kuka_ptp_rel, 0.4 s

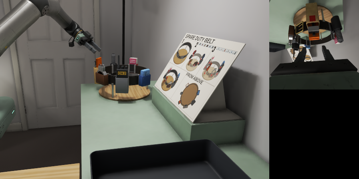R joints -31 46 43 76 -81 90 116, 533 421 236, 68 -39 -62, 50 87 1, 54. Torso joints 520. Camera 448 -888 434, 22 92 -32, 97 -23 2

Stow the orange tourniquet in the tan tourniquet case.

PTP_REL {A1 5.04, A2 -10.32, A3 4.33, A4 9.97, A5 4.97, A6 0.98, A7 0.65}
GRIP(110.0)
